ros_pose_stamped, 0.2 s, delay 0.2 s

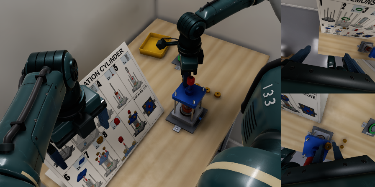R 398 -157 147, 0 1 -100, 61 -79 0, 28. L 384 262 316, 0 0 -100, 0 -100 0, 110. Base. Camera 88 381 794, 46 -47 -76, -76 -64 -6
right_pose: {position: {x: 0.3979, y: -0.1569, z: 0.1474}, orientation: {x: -0.946, y: -0.324, z: -0.003, w: 0.002}}
right_gripper: {position: 0.0276}
left_pose: {position: {x: 0.3843, y: 0.2623, z: 0.3158}, orientation: {x: 1.000, y: 0.000, z: 0.000, w: 0.000}}
left_gripper: {position: 0.1100}
base: {forward: 0.0000, left: 0.0000, turn_left: 0.000}

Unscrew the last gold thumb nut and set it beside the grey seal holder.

right_pose: {position: {x: 0.3982, y: -0.1567, z: 0.1475}, orientation: {x: -0.990, y: 0.141, z: -0.002, w: 0.004}}
left_pose: {position: {x: 0.3844, y: 0.2622, z: 0.3159}, orientation: {x: 1.000, y: 0.000, z: 0.000, w: 0.000}}
